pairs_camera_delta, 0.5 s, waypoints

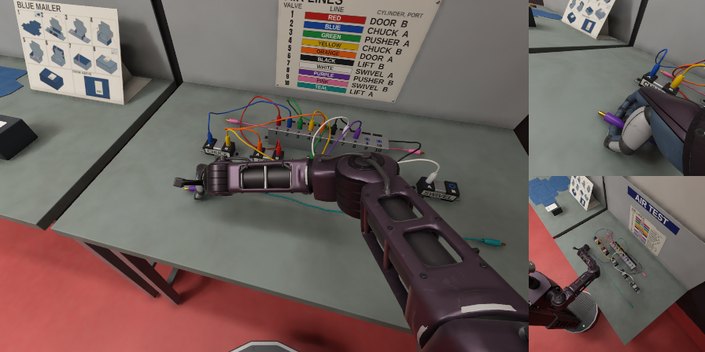R -182 37 665, -43 62 65, -13 -76 63, 6, tips 15 24 90, 15 49 92, 5 36 63, -8 34 55, -18 33 50. Base. Head 0 50. Camera 531, 0 -64 -77

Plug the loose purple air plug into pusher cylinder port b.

position x=+0 y=+0 z=+0 rotation rx=+0.2 ry=-0.5 rz=-0.4 grip=-6 thumb thumb_x=+1 thumb_y=+13 thumb_z=-6 index index_x=+2 index_y=-11 index_z=-7 middle middle_x=+0 middle_y=+0 middle_z=-4 ring ring_x=+0 ring_y=+0 ring_z=-3 little little_x=+0 little_y=+0 little_z=-2 | base forward=+0 left=+0 turn_left=+0.0 | head pan=+0.1 tilt=+0.1
